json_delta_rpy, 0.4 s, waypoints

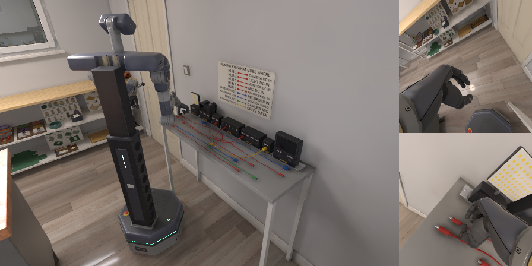R 497 -194 22, 4 6 -100, 77 -64 0, 6, tips 18 32 107, 18 62 108, 7 43 74, -10 40 66, -21 39 59. L 426 189 109, -4 -22 -97, -46 -86 21, 23, tips 15 -28 124, 23 -66 125, 6 -66 125, -10 -40 66, -21 -39 60. Base. Camera -1172 -741 835, 84 21 -49, 21 -98 -5

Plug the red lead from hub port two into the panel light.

{"right": {"position": {"x": 3.5, "y": 4.5, "z": -22.9}, "rotation": {"roll": -0.2, "pitch": 0.1, "yaw": 0.1}, "thumb": {"thumb_x": -0.4, "thumb_y": -0.1, "thumb_z": -0.4}, "index": {"index_x": 0.1, "index_y": -0.7, "index_z": -0.3}, "middle": {"middle_x": 0.0, "middle_y": 0.6, "middle_z": -0.5}, "ring": {"ring_x": 0.0, "ring_y": 0.2, "ring_z": -0.9}, "little": {"little_x": 0.4, "little_y": 0.5, "little_z": -0.3}}, "left": {"position": {"x": 0.2, "y": 0.0, "z": 0.0}, "thumb": {"thumb_x": 0.2, "thumb_y": -0.2, "thumb_z": 0.1}, "middle": {"middle_x": -0.2, "middle_y": -0.5, "middle_z": -0.2}, "ring": {"ring_x": -0.1, "ring_y": 0.0, "ring_z": -0.4}, "little": {"little_x": 0.3, "little_y": 0.0, "little_z": 0.0}}}
